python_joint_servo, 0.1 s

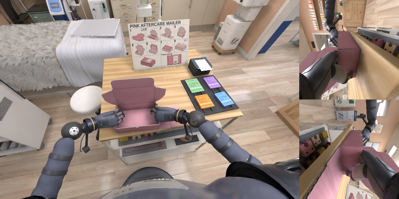R joints -5 34 -24 118 61 -36 -96, 447 -96 906, 78 20 -59, -16 98 12, 0, tips 11 38 124, 21 51 126, 4 54 125, -14 53 123, -28 49 109. L joints -8 24 -10 116 69 -54 -107, 449 116 907, 73 -24 -64, 20 97 -15, 10, tips 13 -34 123, 21 -58 124, 3 -61 125, -12 -62 122, -29 -62 109. Torso joints 780. Base. Head -8 54. Camera 118 -11 1482, 58 -8 -81, -14 -99 0
right.servo_j([-0.095, 0.595, -0.414, 2.064, 1.068, -0.636, -1.678])
right.gripper.move(0.000)
right.move_thumb(0.011, 0.038, 0.124)
right.move_index(0.021, 0.051, 0.126)
right.move_middle(0.004, 0.054, 0.125)
right.move_ring(-0.014, 0.053, 0.123)
right.move_little(-0.028, 0.049, 0.109)
left.servo_j([-0.140, 0.423, -0.168, 2.030, 1.200, -0.949, -1.868])
left.gripper.move(0.010)
left.move_thumb(0.013, -0.034, 0.123)
left.move_index(0.021, -0.058, 0.124)
left.move_middle(0.003, -0.061, 0.125)
left.move_ring(-0.012, -0.062, 0.122)
left.move_little(-0.029, -0.062, 0.109)
torso.move(0.780)
base.move(0.000, 0.000, 0.000)
head.move(-0.141, 0.944)

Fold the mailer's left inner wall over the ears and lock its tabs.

right.servo_j([-0.101, 0.594, -0.430, 2.033, 1.083, -0.599, -1.732])
right.move_thumb(0.016, 0.048, 0.121)
right.move_index(0.020, 0.044, 0.123)
right.move_middle(0.004, 0.053, 0.124)
right.move_ring(-0.013, 0.047, 0.121)
right.move_little(-0.027, 0.049, 0.109)
left.servo_j([-0.135, 0.433, -0.160, 2.013, 1.261, -0.947, -1.925])
left.gripper.move(0.007)
left.move_thumb(0.013, -0.037, 0.122)
torso.move(0.779)
